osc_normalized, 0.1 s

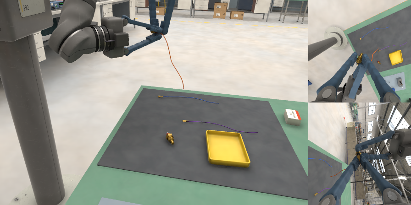R 561 -196 232, 80 60 0, -1 1 100, 1. L 569 -163 237, -5 -4 -100, 75 -66 -1, 17. Camera 582 -906 365, -3 89 -46, 100 4 3

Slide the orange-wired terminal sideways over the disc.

[0.006, -0.011, 0.003, 0.000, 0.000, 0.000, 1.00, -0.006, 0.005, 0.000, 0.000, 0.000, 0.000, 1.00]
